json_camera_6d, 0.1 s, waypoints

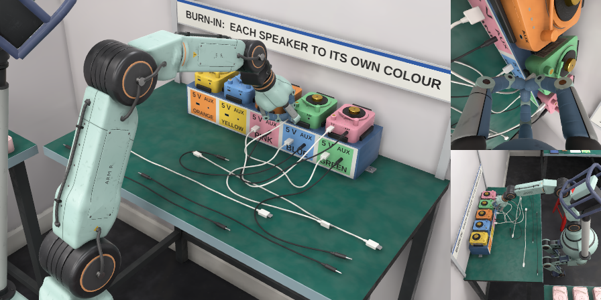R 167 -85 1426, 48 50 72, 87 -35 -34, 0, tips 0 -9 133, 5 3 131, -8 4 134. Base. Camera 828, 1 -84 -54
{"arm": {"position": [0.167, -0.085, 1.426], "rotation": [-0.081, -0.790, 0.608, 0.871, -0.352, -0.342], "gripper": 0.000, "thumb": [0.000, -0.009, 0.133], "index": [0.005, 0.003, 0.131], "middle": [-0.008, 0.004, 0.134]}, "base": [0.000, 0.000, 0.000]}

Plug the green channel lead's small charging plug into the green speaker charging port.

{"arm": {"position": [0.164, -0.083, 1.423], "rotation": [-0.082, -0.791, 0.606, 0.871, -0.353, -0.343], "gripper": 0.000, "thumb": [0.000, -0.001, 0.127], "index": [-0.002, -0.001, 0.125], "middle": [0.003, -0.002, 0.125]}, "base": [0.000, 0.000, 0.000]}
